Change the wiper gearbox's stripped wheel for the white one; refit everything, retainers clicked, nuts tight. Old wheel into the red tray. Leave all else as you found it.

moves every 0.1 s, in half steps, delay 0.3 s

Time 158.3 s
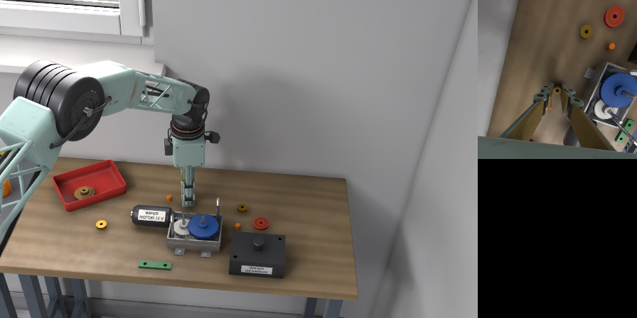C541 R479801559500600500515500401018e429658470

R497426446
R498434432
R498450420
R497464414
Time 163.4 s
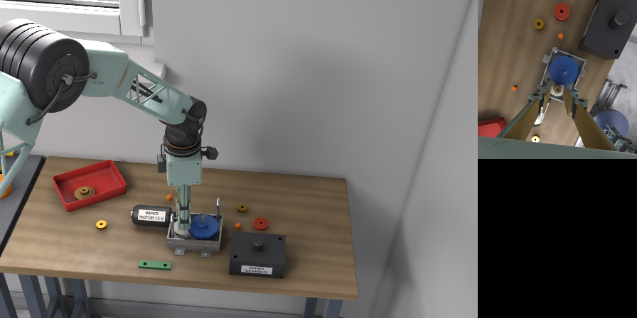C541 R478787527500600500515500401034e428628451

R566496515500508500500
R590516520498510501500
R599522524500510500500
R602526525502512499500
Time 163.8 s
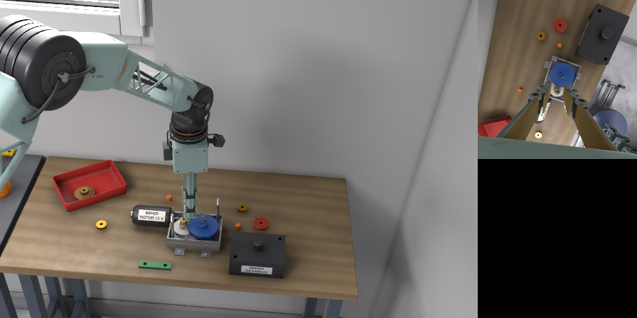C541 R484779528500600500513500401040e428625448

R601530523502512499500
R602534525502512496500
R599540524502512496500
R588540521502510496500
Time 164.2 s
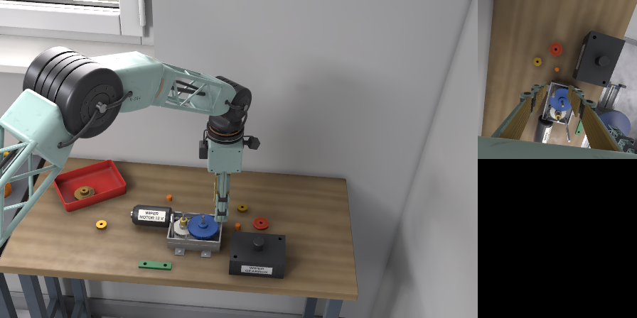C541 R505783533499600499504499400059e441640452

R577542518502508496500
R552536514502506496500
R530530508
R515520505
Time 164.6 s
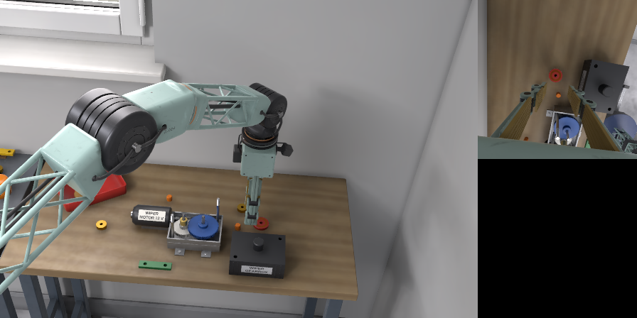C541 R523790537498600499497499400059e453662455

hold
hold
R498500501
hold
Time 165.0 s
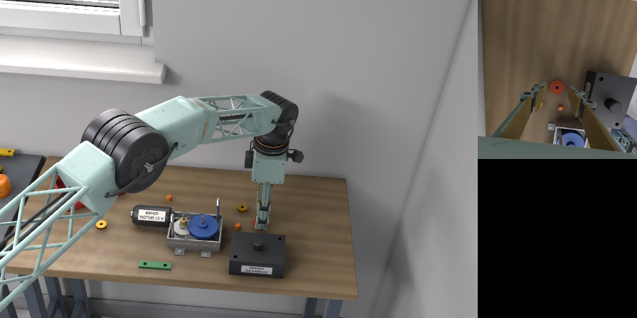C541 R531796539499600499494499400060e458674456

hold
R500510500
R500522500
R500528500
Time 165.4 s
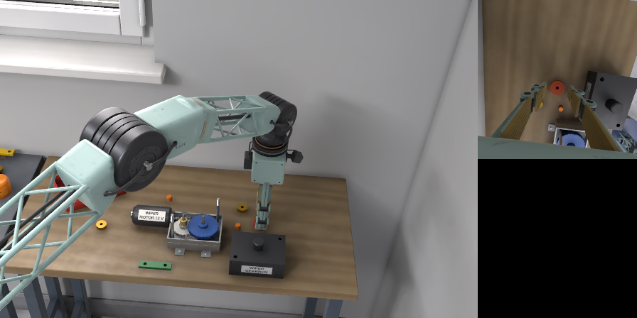C541 R531796539500600500495500400059e457673456

R500520500
R500510500
R500506500
hold
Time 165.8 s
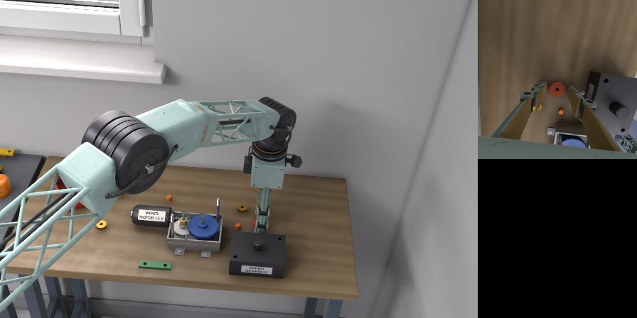C541 R531801539499600500495500400060e458675456

hold
R500500500500500500460
R500500500500500500460
R500498500500500500460
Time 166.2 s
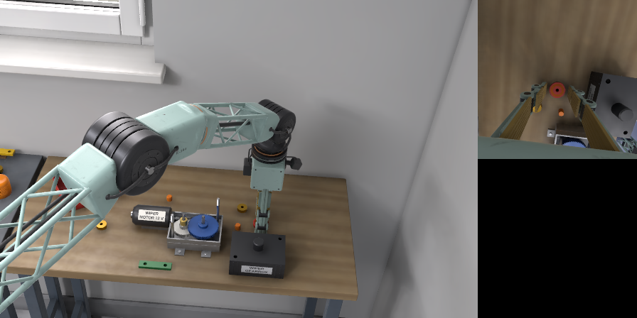C541 R531802539500600500495500400060e458676457

R500500500500502500460
R500500500500502500490
R500500500500500500490
R500500500500498500490
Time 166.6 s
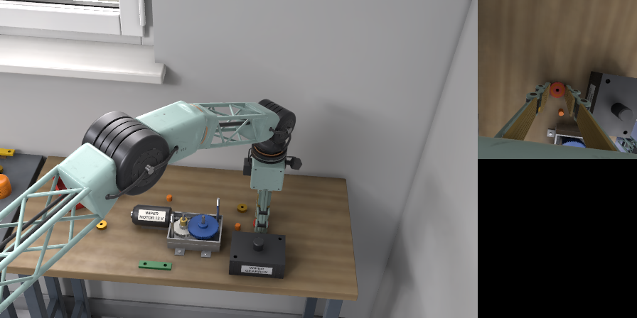C541 R531802539500600500494500400041e458676457

hold
hold
hold
hold
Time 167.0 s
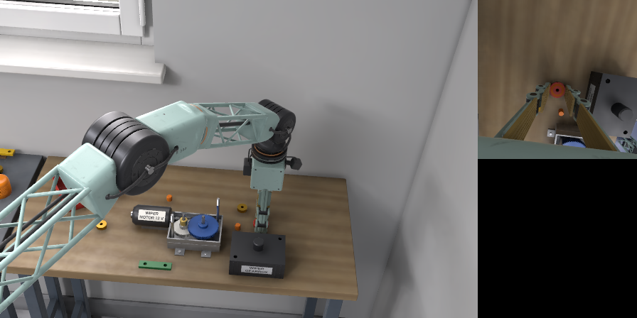C541 R531802539500600500494500400041e458676457

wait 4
R496476500
R489452497
R471424489
R452418484
R434410478
R428418475498500501500
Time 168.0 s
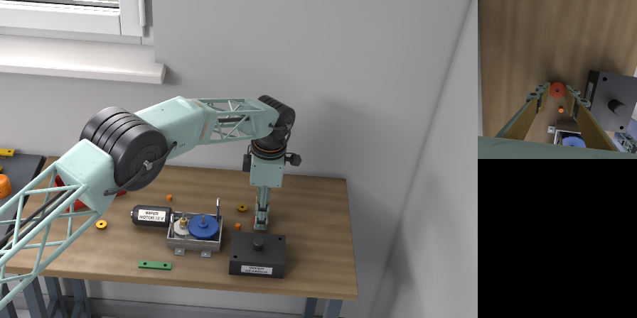C541 R530797539500600500494500400040e457671456

R420428472
R412436472
R410456471
R411478470
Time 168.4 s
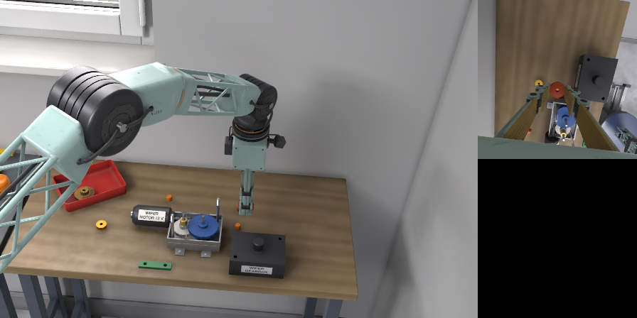C541 R519781536501600501494501400040e447646450

R429516476
R452546484
R477556492
R492544498
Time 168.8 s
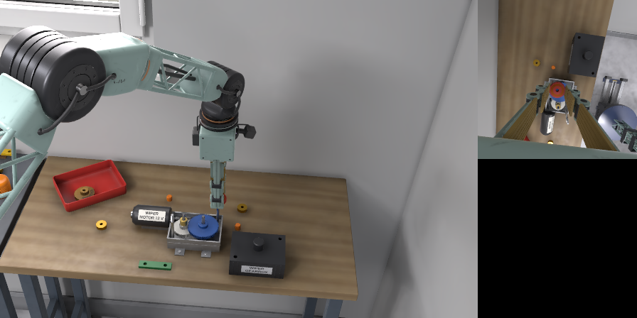C541 R498769529502600502494502400040e434626445

R498524501
R500512500
hold
hold
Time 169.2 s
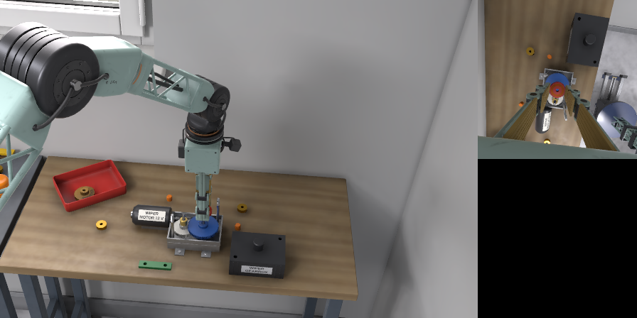C541 R491778526500600500494500400040e433628447

hold
hold
R500502500
R500506500
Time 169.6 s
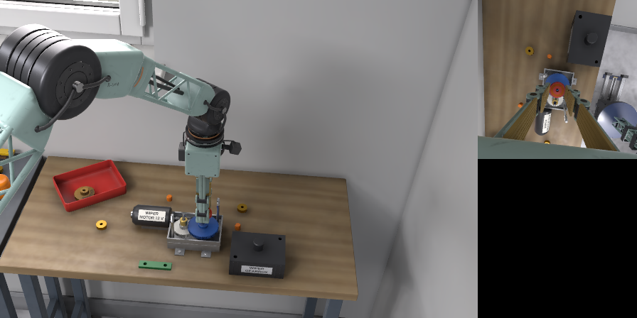C541 R491780526500600500494500400040e434628447

R500508500
R500510500
R500510500
R500510500
R500510500
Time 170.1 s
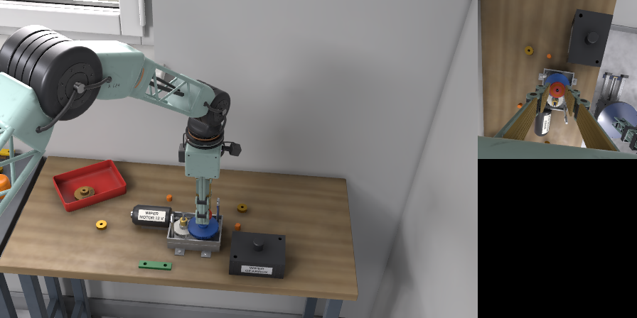C541 R491781526500600500494500400040e434629448

R500510500
R500510500
R500510500
R500510500
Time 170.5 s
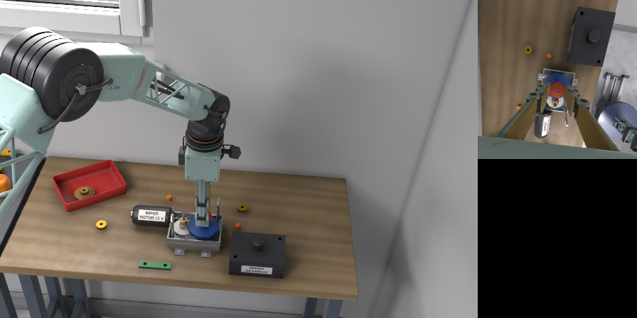C541 R491783526500600500494500400040e434630448

R500510500
R500510500
R500512500
R500510500
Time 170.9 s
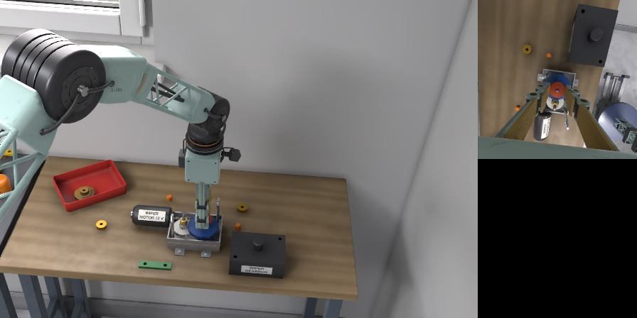C541 R491786526500600500494500400040e435631449

R500508500
R500506500
hold
hold
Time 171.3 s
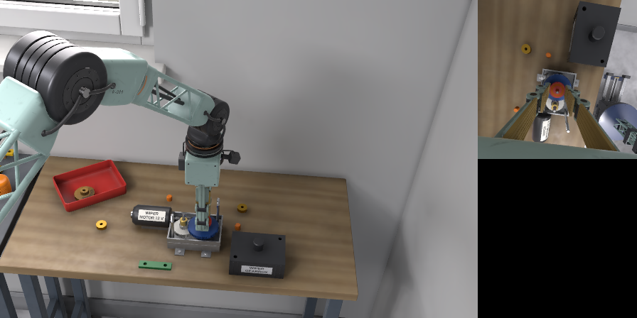C541 R491788526500600500494500400040e435632450

R500500500
hold
hold
hold
R500500500500500500517
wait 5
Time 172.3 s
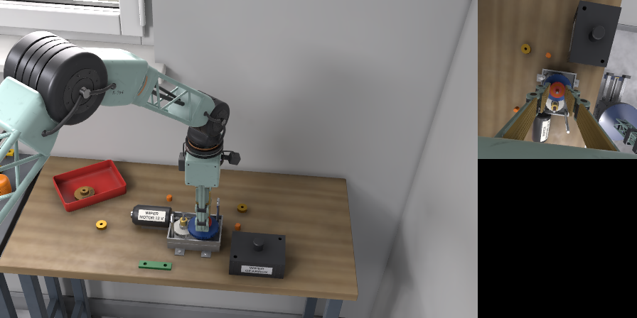C541 R491788526500600500494500400044e435632450

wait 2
R500482500
R499462498
R493446492
R481446483500500500478
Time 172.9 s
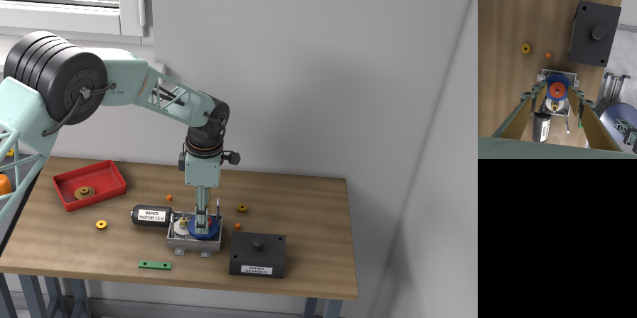C541 R491788526500600500494500400058e435632450

R460446467
R443452450
R432466438
R428482435497500502500
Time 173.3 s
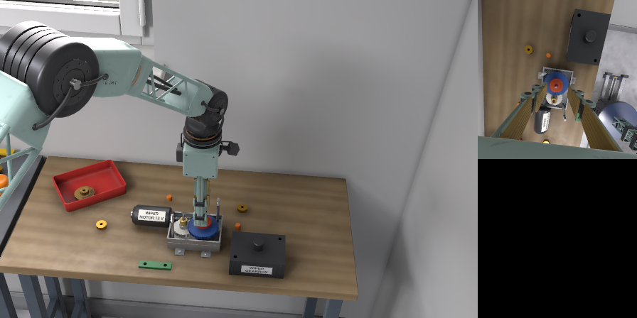C541 R489778524500600501494501400058e432625446

R429508437
R433534439
R444562451
R459580466
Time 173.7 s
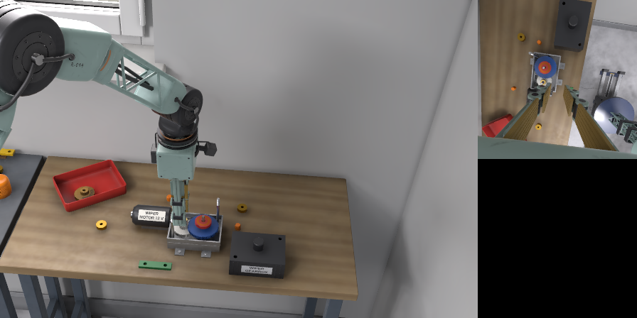C541 R475770512501600502494502400036e423610437

R476586479
R489578488
R497556495
R499538498
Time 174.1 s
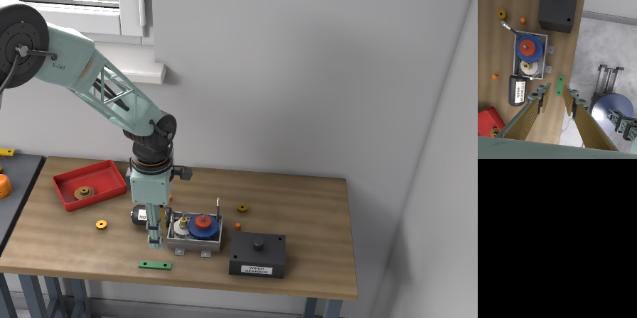C541 R463782502501600501494501400036e420608437

R500518500
R500508500
hold
R500500500
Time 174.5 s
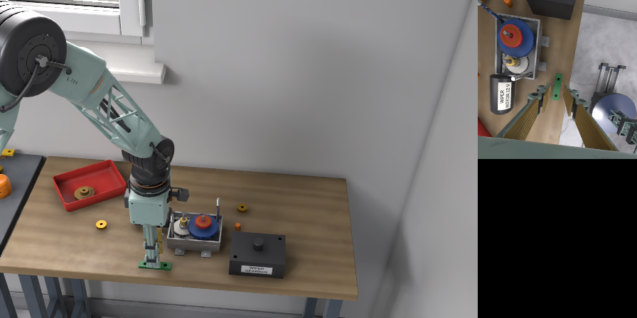C541 R462795500500600500494500400036e423615442

hold
hold
R500512500
R500522500
R500526500
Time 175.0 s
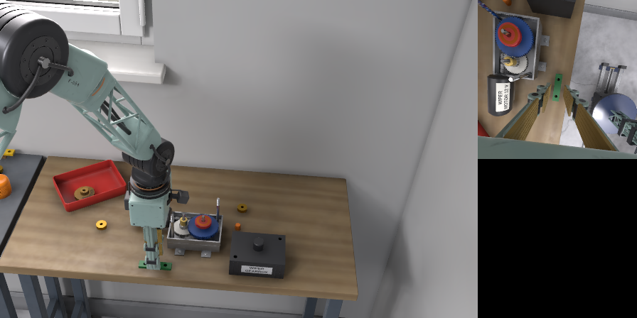C541 R462796500500600500494500400036e424616443

R500518500
R501510502
R500506500
hold
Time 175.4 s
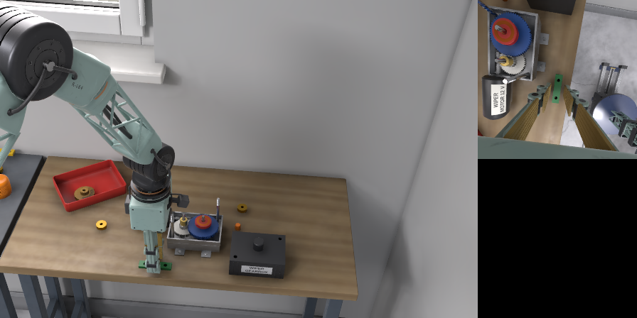C541 R461800500500600500494500400036e425618445

R500502500500500500464
hold
R500500500
hold
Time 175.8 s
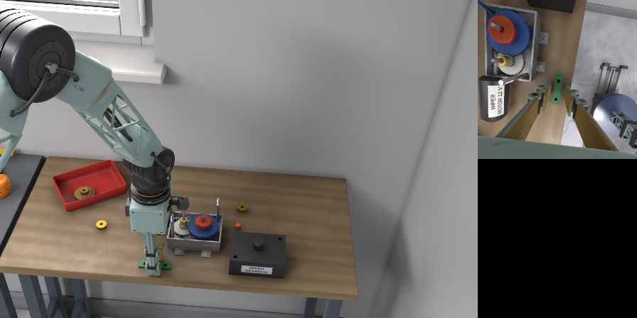C541 R462802500500600500494500400036e425619445

hold
hold
hold
hold
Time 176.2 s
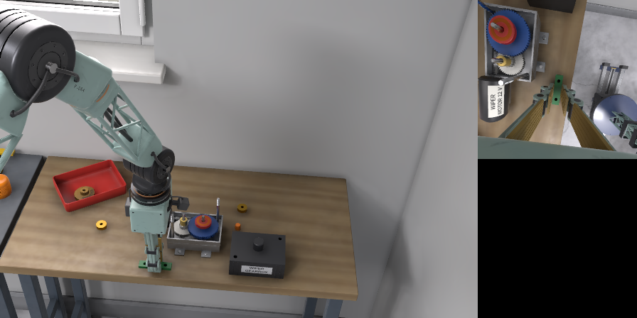C541 R462802500500600500494500400019e425619445

R500478500
R500452500
R500420500
R506404506
R515400519
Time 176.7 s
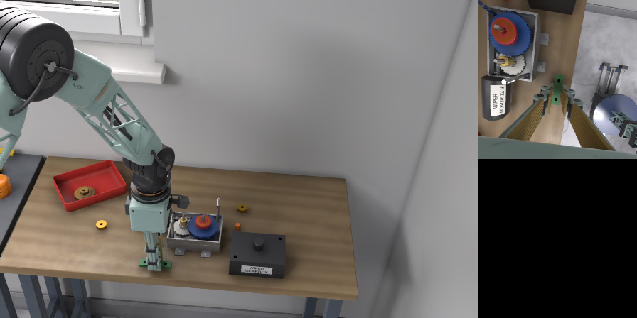C541 R462801500500600500494500400018e425618445

R533410537
R548430555
R560450569
R568476578
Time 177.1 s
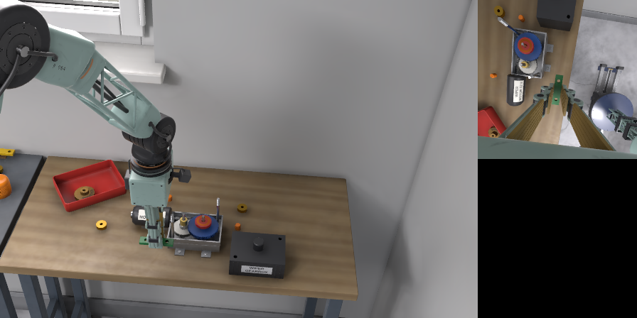C541 R464779503500600500494501400018e420607437

R569500580
R558528568
R542548550
R523550528
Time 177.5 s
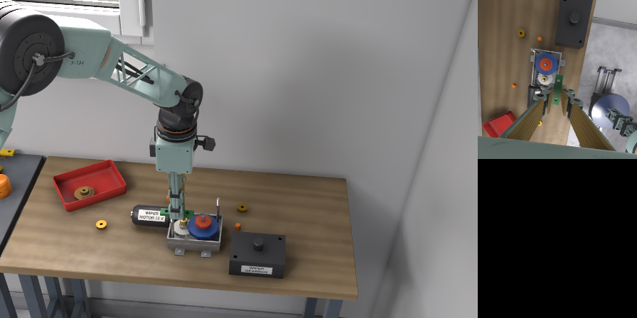C541 R477769518499600498494498400018e423612440

R509540511
R500524500
R499512498
hold
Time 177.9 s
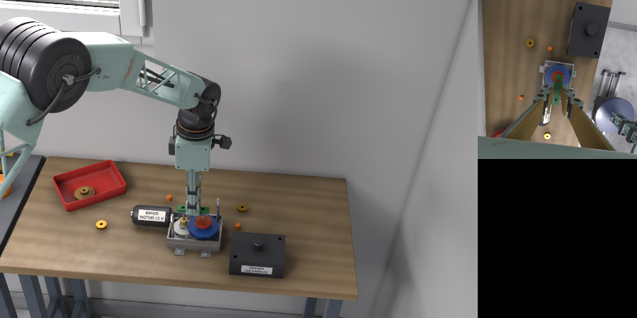C541 R485778527499600498494498400018e430625448

hold
R499502503
R499504503500502500500
R501506502
R500508500
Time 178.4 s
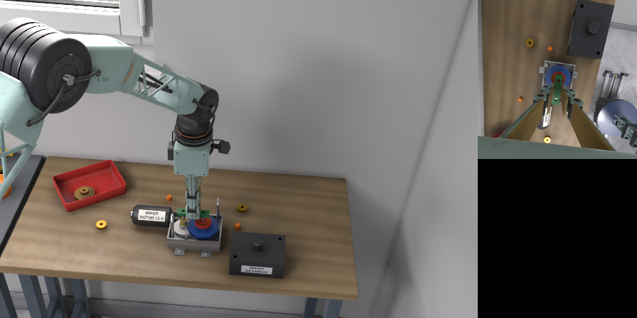C541 R485780526500600500494500400018e430626448

R500510500
R500512500
R500510500
R500510500
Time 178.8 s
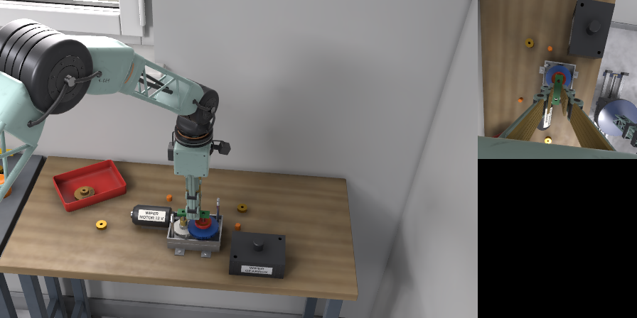C541 R485781527500600500494500400018e430627449

R500510500
R500512500
R500510500
R500508500
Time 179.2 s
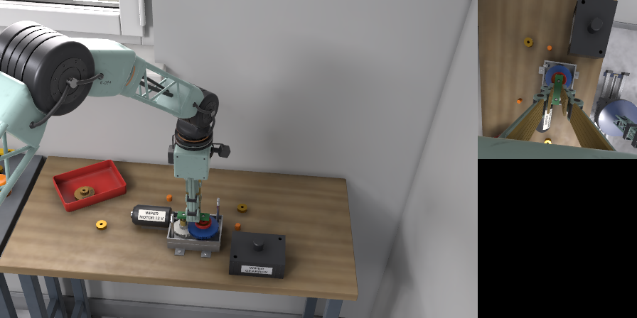C541 R485783527500600500494500400018e431628449

R500506500
hold
hold
R500502500500500500515
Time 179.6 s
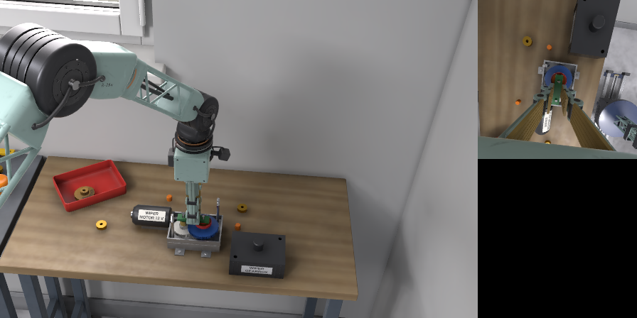C541 R485786527500600500494500400018e431629450

hold
hold
hold
hold
R500502500
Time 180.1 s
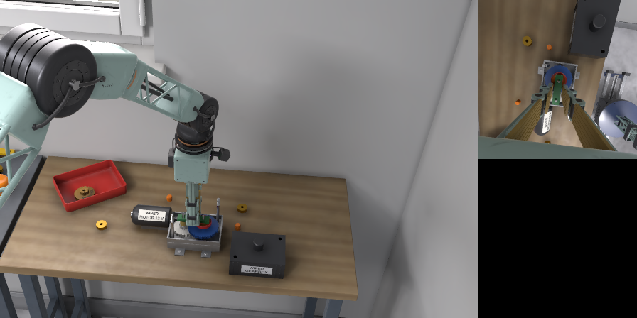C541 R485786527500600500494500400031e431629450

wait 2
R500484500
R499468503
R494462513500498500500
R485472527500496500497
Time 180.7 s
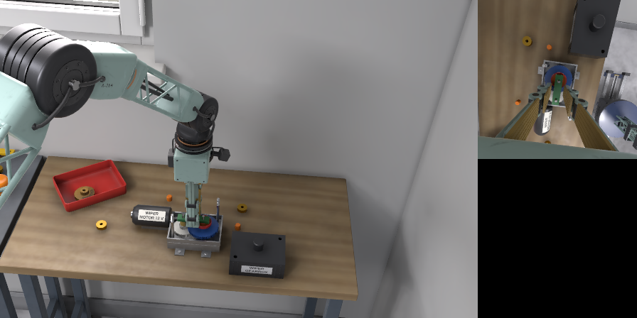C541 R485786527500600500494500400034e431629450

R472488548500492500497
R461498569500490500500
R456514580500488500500
R455524581500486500500
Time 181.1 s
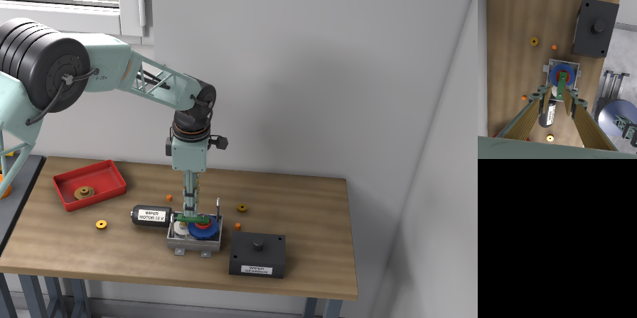C541 R482779531500600500496500400031e429627449

R455532579502486499500
R457540578502486499500
R465544564503488501500
R474546547503490501500
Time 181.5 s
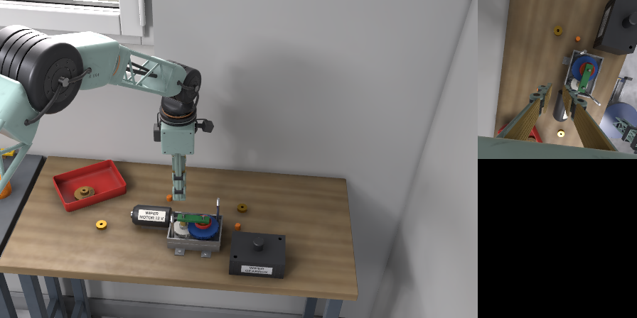C541 R473782548500600499505499400031e424635459

R485542527504492500500
R494532513
R501518502
R502510499
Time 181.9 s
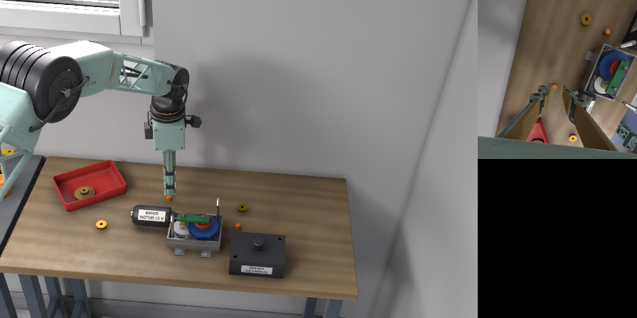C541 R466791560500600498514498401031e420648469

hold
hold
hold
hold
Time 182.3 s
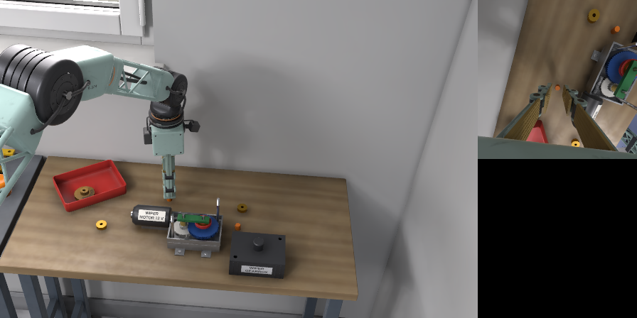C541 R465795561500600500515500401031e420650471

R500516500
R500530500
R500536500
R500524500
